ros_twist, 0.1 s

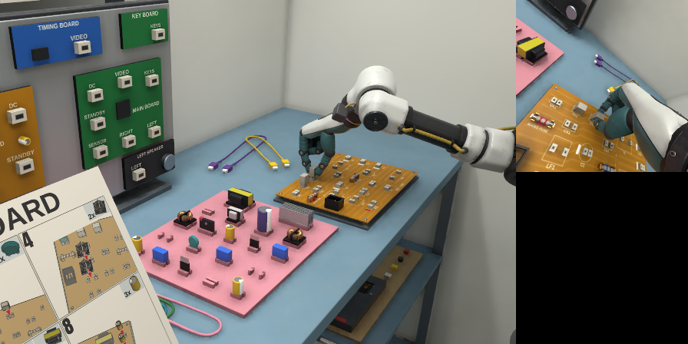R 501 -478 43, 3 -4 -100, 91 -42 5, 0, tips 16 36 123, 17 58 125, 6 45 63, -10 43 56, -22 42 51. Base. Camera 420 589 489, 17 -90 -40, -98 -20 3

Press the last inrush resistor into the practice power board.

twist: {linear: {x: -0.001, y: 0.001, z: -0.016}, angular: {x: 0.00, y: 0.00, z: 0.00}}
gripper: {position: 0.000}
thumb: {thumb_x: 0.000, thumb_y: 0.000, thumb_z: 0.000}
index: {index_x: 0.000, index_y: 0.000, index_z: 0.000}
middle: {middle_x: 0.000, middle_y: 0.000, middle_z: 0.000}
ring: {ring_x: 0.000, ring_y: 0.000, ring_z: 0.000}
little: {little_x: 0.000, little_y: 0.000, little_z: 0.000}
cmd_vel: {linear: {x: 0.000, y: 0.000}, angular: {z: 0.00}}
